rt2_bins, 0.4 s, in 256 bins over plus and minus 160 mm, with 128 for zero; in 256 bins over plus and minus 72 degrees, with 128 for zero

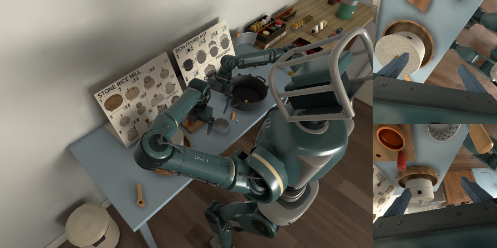R 411 -21 177, -21 62 -76, -95 -32 0, 109. L 359 146 233, 0 1 -100, -95 -31 0, 110. Base. Camera -39 590 1032, 43 -42 -80, -69 -72 1

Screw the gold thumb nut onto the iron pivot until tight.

0 128 128 128 128 128 128 1 128 128 128 128 128 128 0 124 119 128
